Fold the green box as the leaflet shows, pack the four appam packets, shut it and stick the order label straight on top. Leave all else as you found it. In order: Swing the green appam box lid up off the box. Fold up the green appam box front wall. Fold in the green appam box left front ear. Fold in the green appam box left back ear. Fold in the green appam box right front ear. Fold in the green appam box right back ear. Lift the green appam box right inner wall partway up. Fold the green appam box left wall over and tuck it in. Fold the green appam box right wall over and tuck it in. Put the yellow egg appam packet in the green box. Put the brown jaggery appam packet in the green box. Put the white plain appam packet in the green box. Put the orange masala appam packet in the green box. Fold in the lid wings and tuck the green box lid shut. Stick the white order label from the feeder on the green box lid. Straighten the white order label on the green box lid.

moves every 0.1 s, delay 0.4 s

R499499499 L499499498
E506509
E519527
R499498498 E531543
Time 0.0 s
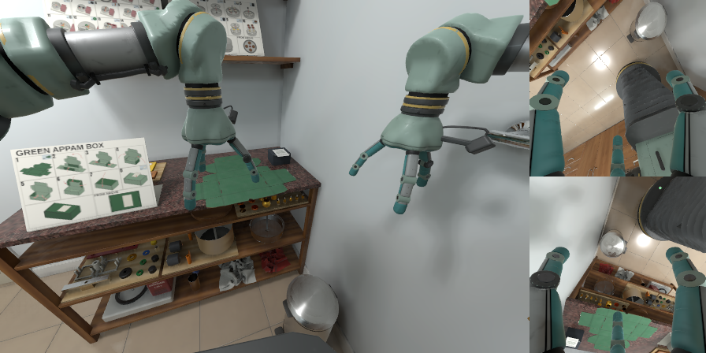C530 R570552333500600500401500484142t500418647i571541647m429541647e612498276 L476548332500600500599500516142t500582647i571459647m429459647e420505292 E491529

E532544
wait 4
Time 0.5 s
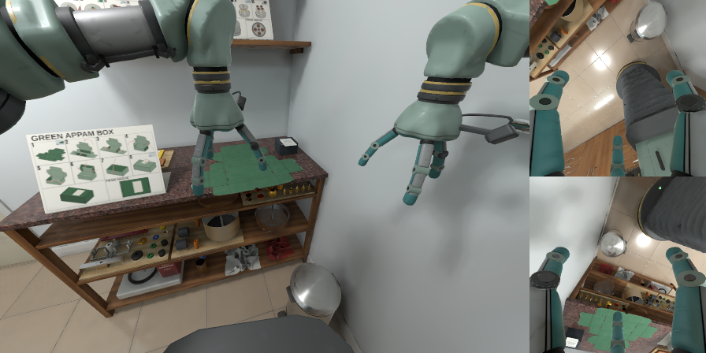C534 R576550330500600500401500489142t500418647i571541647m429541647e614496270 L482547334500600500599500510142t500582647i571459647m429459647e424503297 E494534

L499499499
hold
hold
B501501499
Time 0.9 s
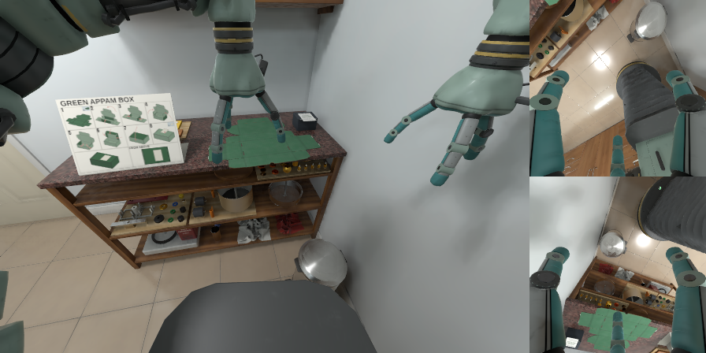C540 R584548324500600500400500497142t500418647i571541647m429541647e617494262 L490544336500600500600500503142t500582647i571459647m429459647e429501303 E498540

B506506496
B513512492
B521519487
B528526483
B535532479
B540537476
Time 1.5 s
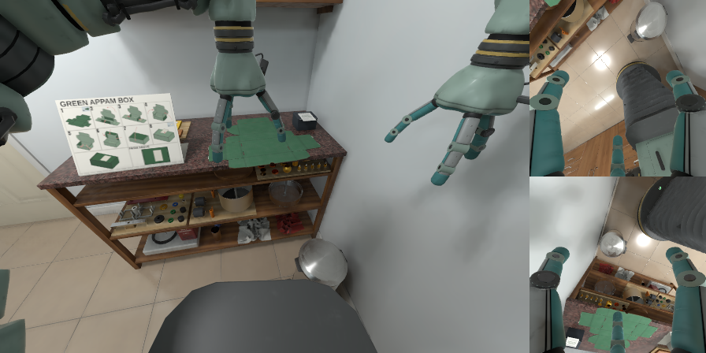C540 R583548325499600500400499497142t500418647i571541647m429541647e617494263 L490544336499600500600501503142t500582647i571459647m429459647e428501304 E498540

B545541472
B549544470
B552546469
B553547468
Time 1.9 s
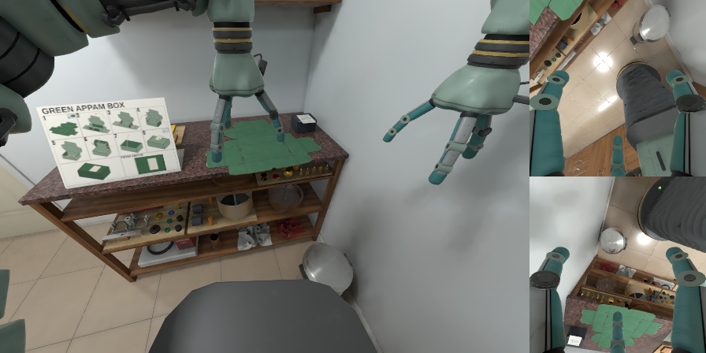C540 R583548325500600500400500497142t500418647i571541647m429541647e618493263 L489545337500600500600500503142t500582647i571459647m429459647e430501301 E498540

B553548467
B552547468
B550545470
B547542472
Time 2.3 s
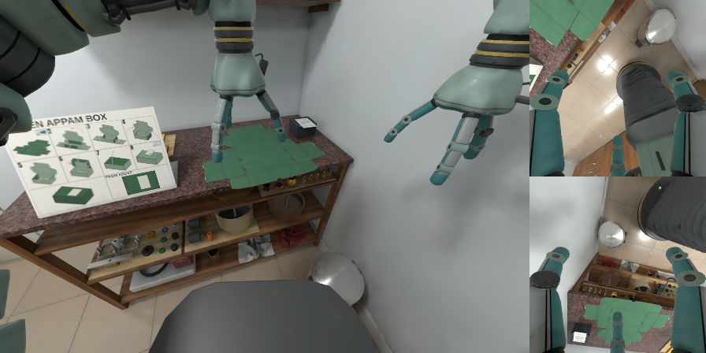C540 R583548325500600500400500497142t500418647i571541647m429541647e619494262 L490544336500600500600500503142t500582647i571459647m429459647e431501300 E498540

B542538474
B537534477
B531528481
B524522485
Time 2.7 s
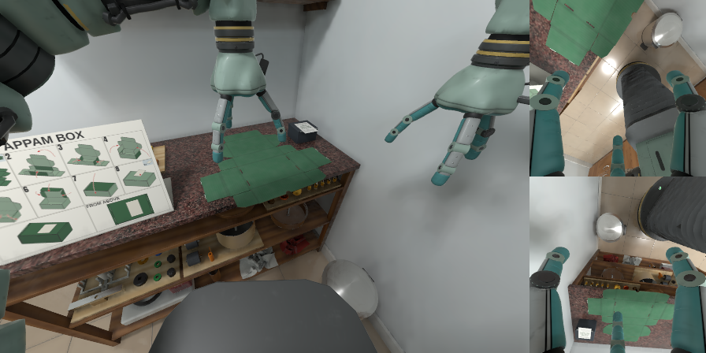C540 R584548324500600500400500497142t500418647i571541647m429541647e620494261 L490544336500600500600500503142t500582647i571459647m429459647e431501300 E498540

B516515490
B509509494
hold
hold
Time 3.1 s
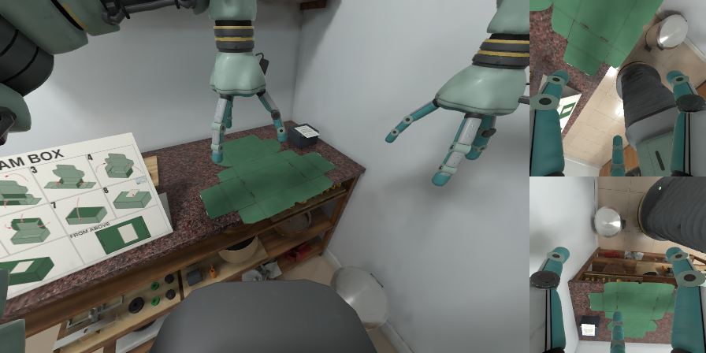C540 R584548324500600500400500497142t500418647i571541647m429541647e619494261 L490544335500600500600500503142t500582647i571459647m429459647e431500301 E498540

hold
hold
hold
hold
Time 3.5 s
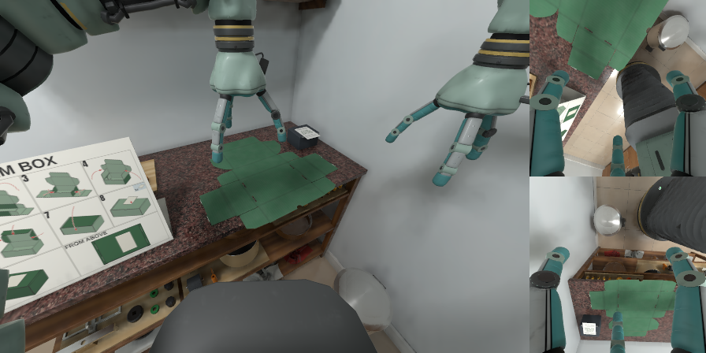C540 R584548324500600500400500497142t500418647i571541647m429541647e618494261 L490544335500600500600500503142t500582647i571459647m429459647e429500303 E498540

hold
hold
hold
hold
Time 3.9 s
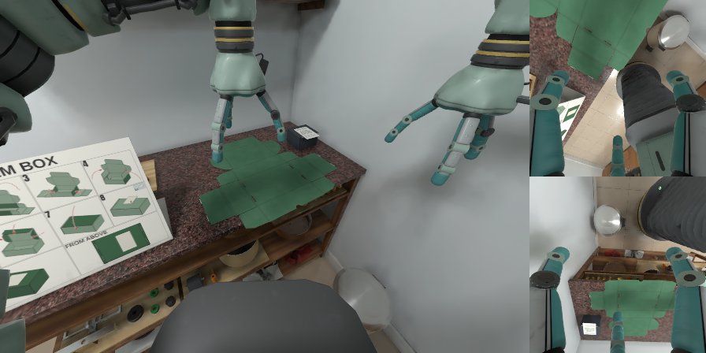C540 R584548324500600500400500497142t500418647i571541647m429541647e617494262 L490544336500600500600500503142t500582647i571459647m429459647e429501303 E498540

R500499499
R503498498501501500500
R508498496501502500500
R513498494502504501500
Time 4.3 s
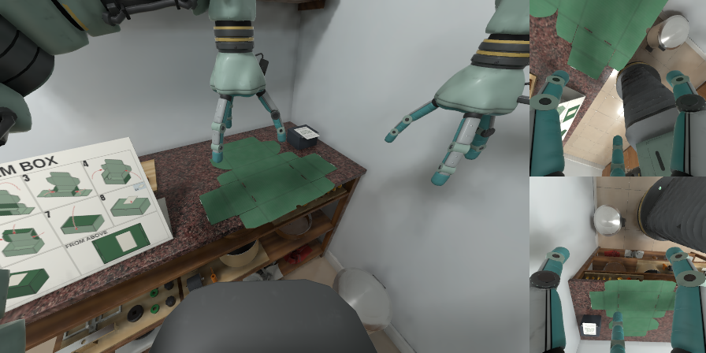C540 R584548324500600500400500497142t500418647i571541647m429541647e617494262 L490544336500600500600500503142t500582647i571459647m429459647e429501304 E498540

R517499492502505501500e508504487
R521499491503506501500e510505484
R524500489503506501500e512506481 L499499499
R527501488504507502500e515509478
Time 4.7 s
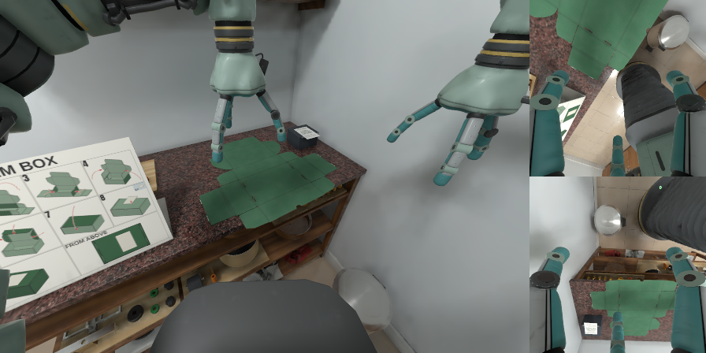C540 R585548324500600500400500498142t500418647i571541647m429541647e618494261 L490544336500600500600500503142t500582647i571459647m429459647e429501303 E498540

R530503486504507503500e517512476
R532506484504508504500e518515473
R533509483504508505500e520519472
R532512482504509505500e521522472
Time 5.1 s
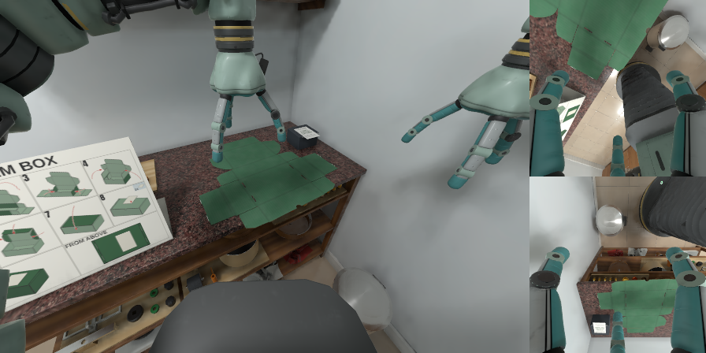C540 R592548322498600504400498504142t500418647i571541647m429541647e621496256 L490544336500600500600500503142t500582647i571459647m429459647e429501303 E498540

R531516482504508506500e521526473
R529520482503508507500e522531474
R526524483503507508500e522535475
R521528485503506508500e521538478
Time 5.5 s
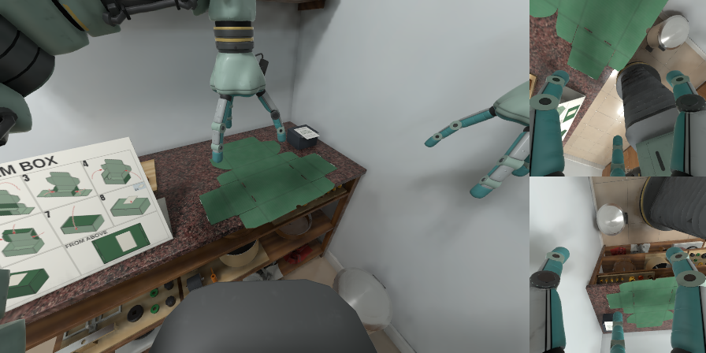C540 R602550317494599508401493513142t500418647i571541647m429541647e627500247 L490544336500600500600500503142t500582647i571459647m429459647e429501304 E498540

R516532487503504509500e521542481
R510535490503502510500
R504537495504500510500
R497539499504498510500e517552497
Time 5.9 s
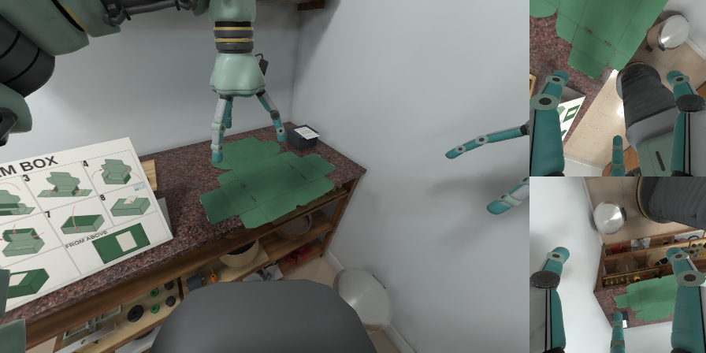C540 R611557312487598513403484521142t500418647i571541647m429541647e634510238 L490545336500600500600500503142t500582647i571459647m429459647e429501304 E498540

R489540504504496509500e515553504
R482539509504494509500e512551513
R475537514504492508500e510551519
R468535518504490507500e507547527
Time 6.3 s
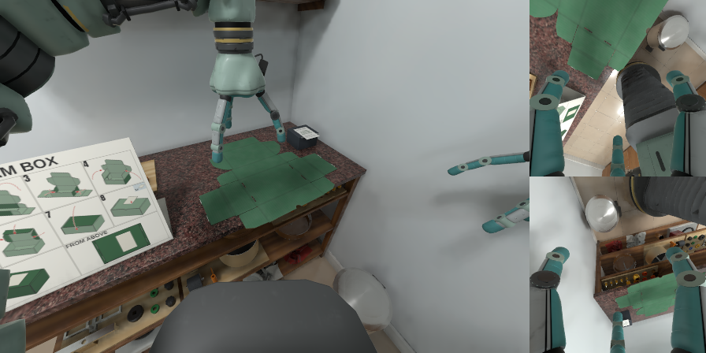C540 R614568310477596518406473522142t500418647i571541647m429541647e641524232 L490545336500600500600500503142t500582647i571459647m429459647e429501304 E498540

R461531521505487505500e505545533
R455527523506485504500e501541539
R450522524507484502500e498535543 Le502501501
R447517525507483501500e496530547
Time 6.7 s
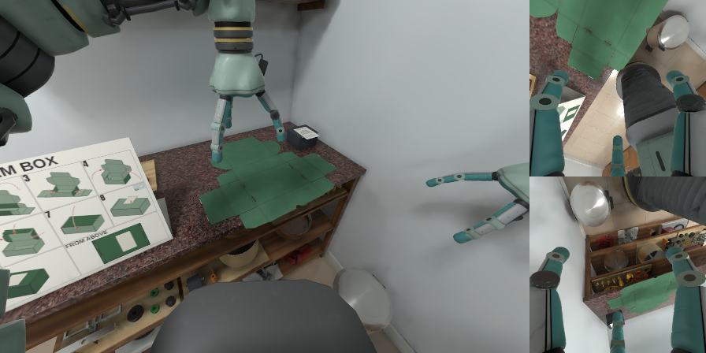C540 R609581313466592520408463515142t500418647i571541647m429541647e645539234 L489545336500600500600500503142t500582647i571459647m429459647e429501304 E498540

R444511525508482499500e492521551
R441507525509480497500e489513555
R443502523509480495500e487504554
R445499520510481494500e485497551
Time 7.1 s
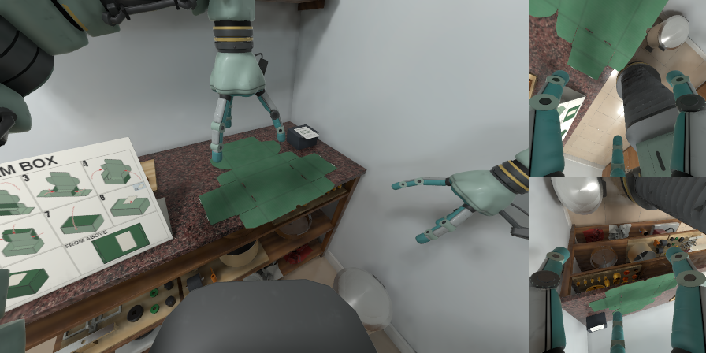C540 R596589320459589519409458499142t500418647i571541647m429541647e646552244 L489544336500600500600500503142t500582647i571459647m429459647e429501304 E498540

R448496517510481493500e483491550
R451494514510482491500e481484546 Le502500500
R455492512510482490500e480478543
R459491510510483489500e479474540
